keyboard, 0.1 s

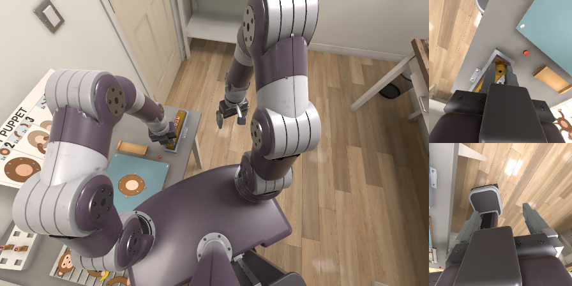R 69 637 395, 0 100 0, 92 0 40, 94. L -195 703 324, 2 100 -1, -98 2 -20, 23. Base. Camera 762, 0 91 42, 100 0 0

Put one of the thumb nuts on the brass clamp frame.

L> q12 z15
